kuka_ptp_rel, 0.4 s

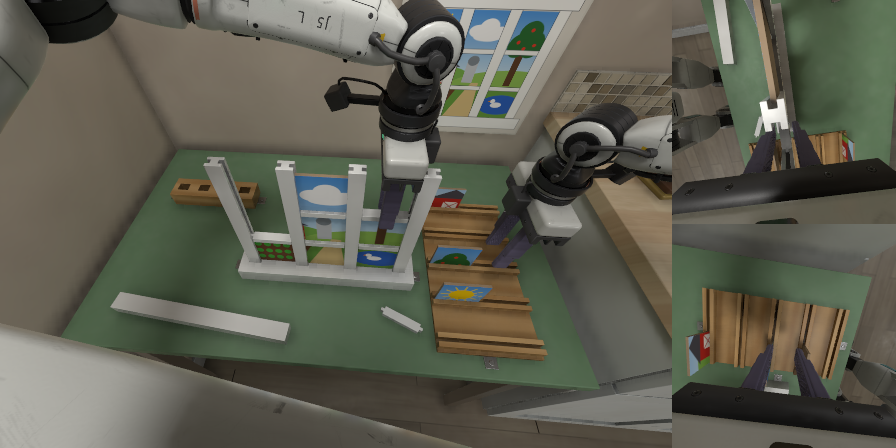R joints 100 39 -118 92 -83 68 -48, 494 -218 869, 0 0 -100, -99 -15 0, 40. L joints 109 9 -112 86 -69 74 -11, 460 3 963, 0 0 -100, 99 15 0, 31. Torso joints 378. Base. Head 13 53. Camera 142 17 1339, 59 14 -80, 22 -97 0

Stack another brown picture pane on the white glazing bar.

R: PTP_REL {A1 -0.72, A2 -5.75, A3 1.69, A4 -5.57, A5 2.09, A6 1.30, A7 0.01}
R: GRIP(29.7)
L: PTP_REL {A1 4.09, A2 0.70, A3 1.56, A4 1.69, A5 3.22, A6 2.29, A7 0.65}
L: GRIP(39.7)
